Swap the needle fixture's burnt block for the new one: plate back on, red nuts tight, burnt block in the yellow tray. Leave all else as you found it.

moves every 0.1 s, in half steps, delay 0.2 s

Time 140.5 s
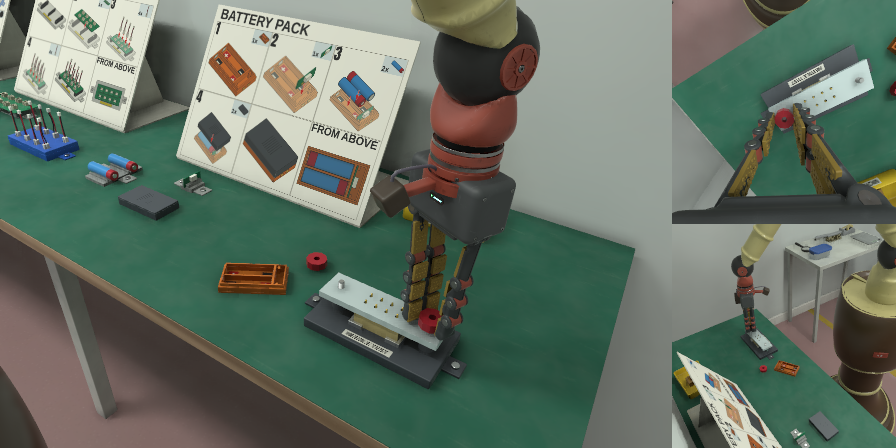C533 R533592356500600500467500594028e471445325

R498496500500612498500
R498496500500612500500
R500496500502614500500
R500496500500614500500
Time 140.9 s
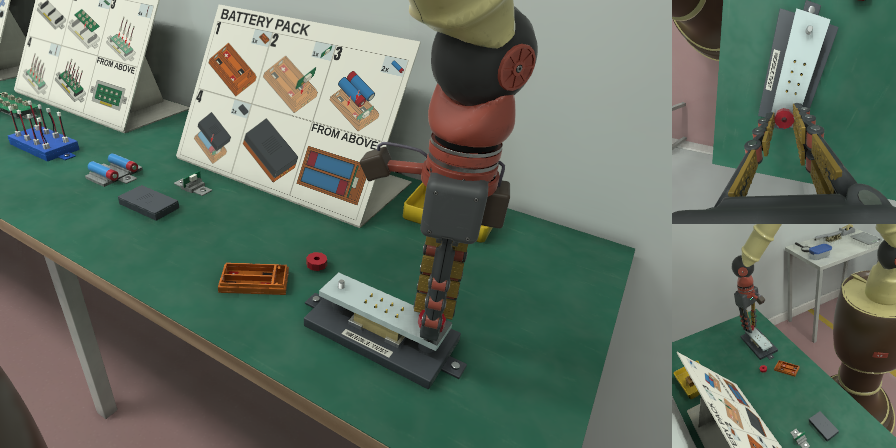C533 R533592356500600500547500588028e471445325

R500496500500612500500
R500496500500612498500
R500496500500614498500
R500496500500614498500
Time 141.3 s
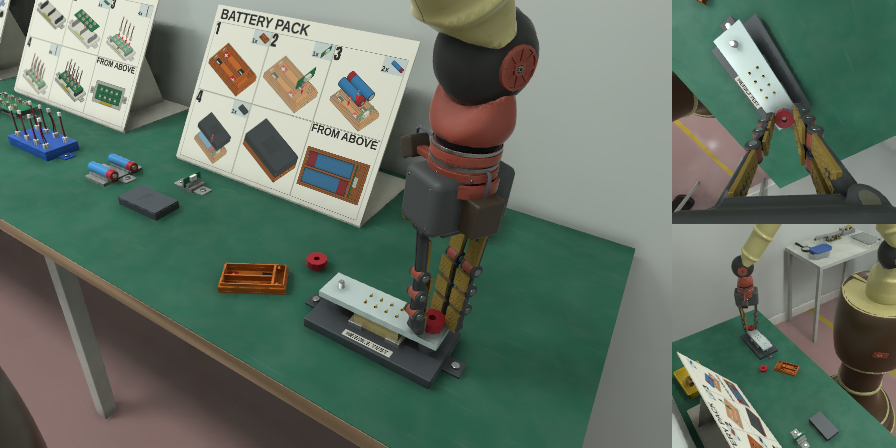C533 R533592356500600500597500525028e471445325

R500496500502612498500
R500496500502612498500
R500496500500606498510
R500496498500570500509
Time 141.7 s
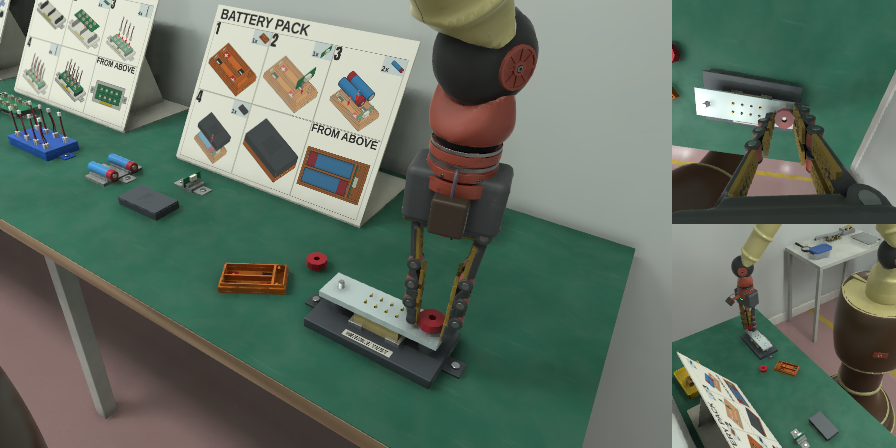C533 R533592356500600500584500445028e471445325

R500496498502530500500
hold
hold
hold
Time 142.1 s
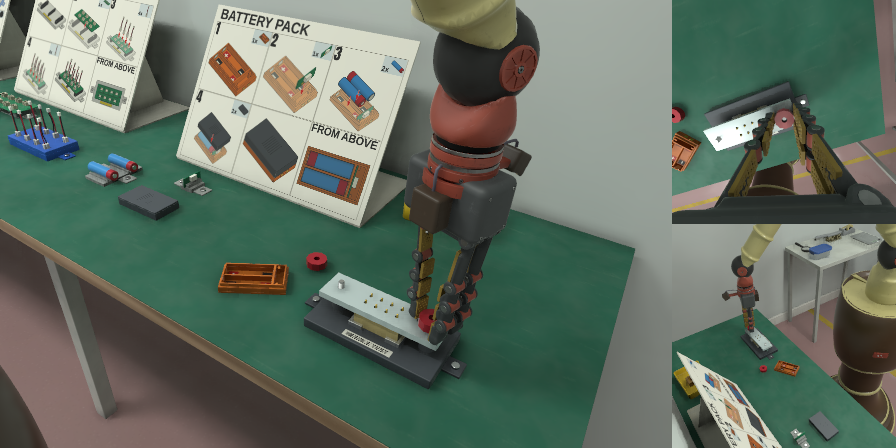C533 R533592356500600500562500421033e471445325

hold
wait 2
R498496498500454500500
R498496498500408500500
R498496498500388498500
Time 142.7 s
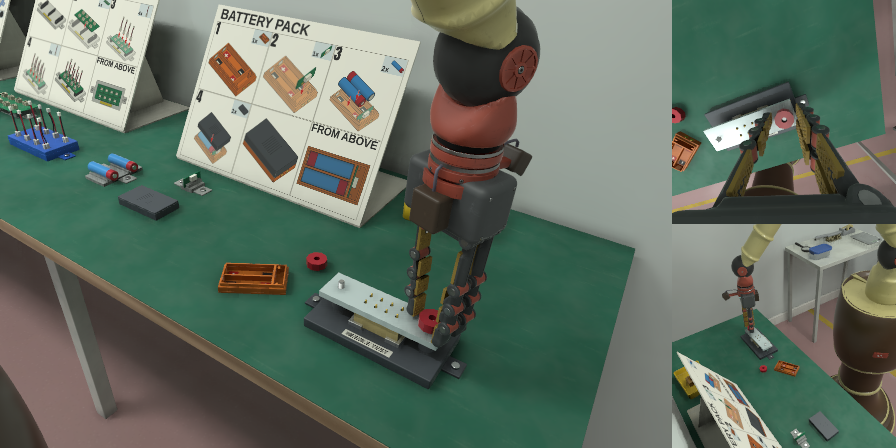C533 R533592356500600500565500424037e471445325

R500498498500386500500
R500498498500386500500
R500496498500386500500
R498496496500388500500
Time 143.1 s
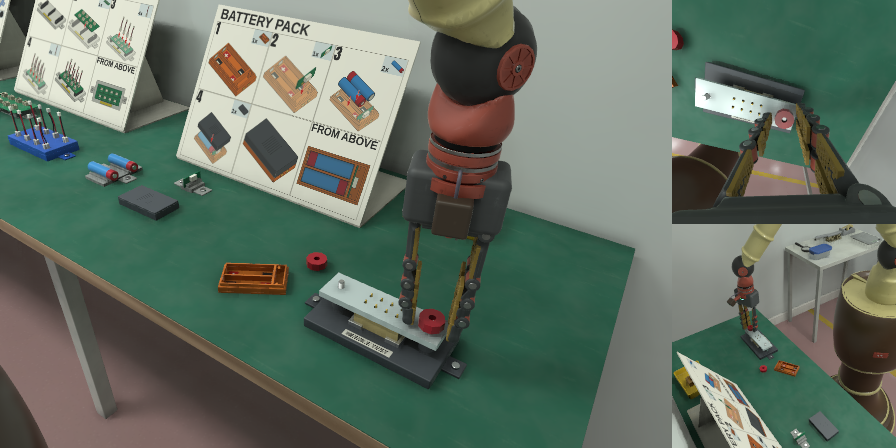C533 R533592356500600500600500495037e471445325

R498496498500388500500
R498496498500386500500
R498496498500386500500
R500496496500388502500
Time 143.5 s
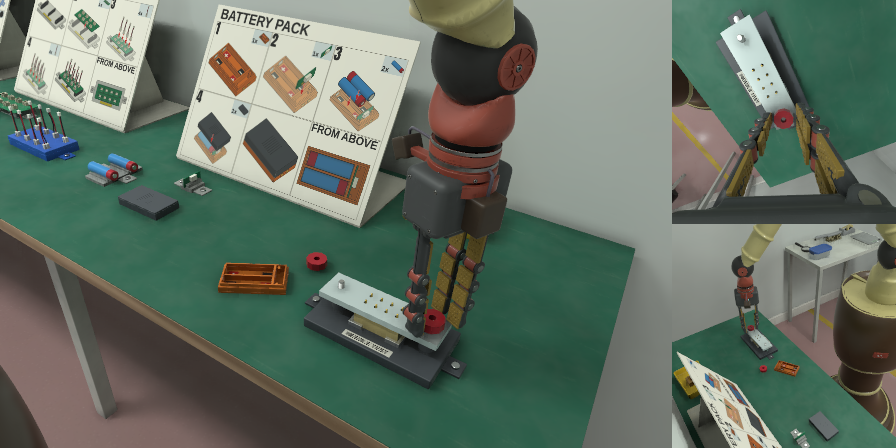C533 R533592356500600500571500570037e470445325

R500498496500388502485
R500498498502386500500
R498498498502394500500
R498496498500436500500
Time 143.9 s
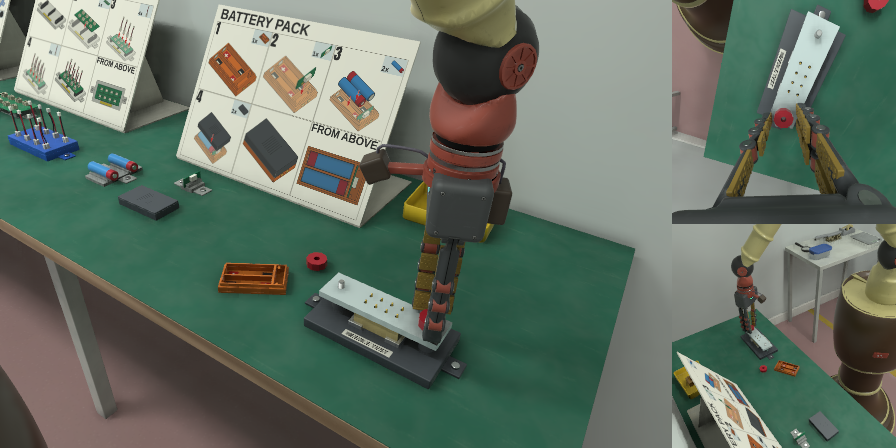C533 R533592356500600500496500600037e471445325

R498496498500486500500
R498496498500544500500
R498496498500588500500
R498496500500610500500
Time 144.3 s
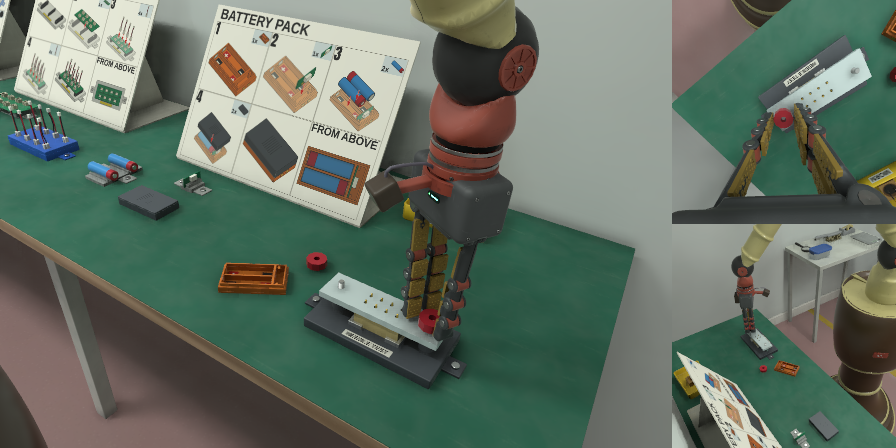C533 R533592356500600500463500593028e471445325

R498496500500614500493
R498496500500614500504
R498496500500614500500
R498496500500614500500
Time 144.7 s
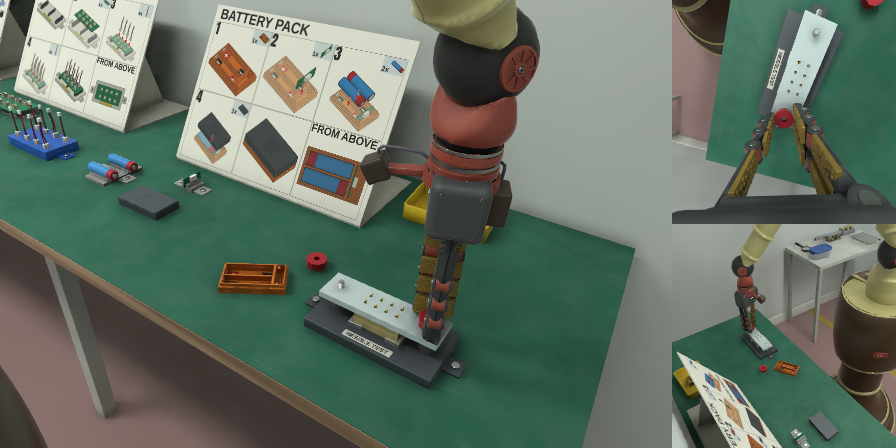C533 R533592356500600500540500592028e471445325

R498496500500612500500
R498496500500606500500
R498496500500598500500
R498496500500584500500
